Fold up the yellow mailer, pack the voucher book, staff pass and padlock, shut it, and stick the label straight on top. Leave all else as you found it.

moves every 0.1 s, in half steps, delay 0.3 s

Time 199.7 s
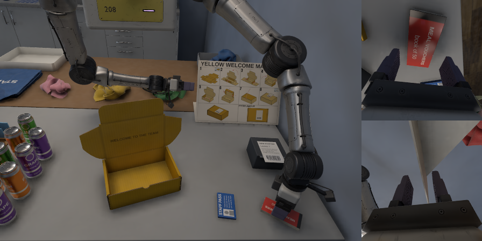C535 R521627497600502500499551586040e398605481 L587655357500600500447500415080e581558420

R497502498
hold
hold
hold
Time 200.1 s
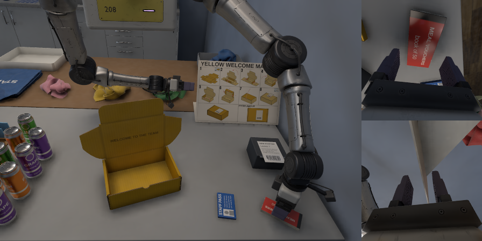C535 R521627497600503500498551586040e397605481 L587655357500600500447500415080e581558420

R519500501
R538502502
R550502502
R548502502
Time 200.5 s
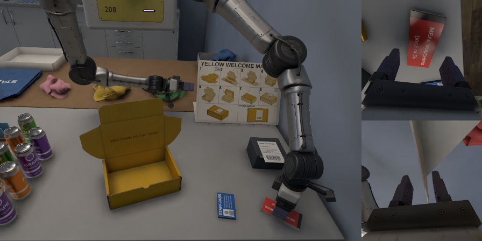C535 R521627497600503500498551586040e397605480 L587655357500600500447500415080e581558420

R546502501
R543502501
R529500501
hold
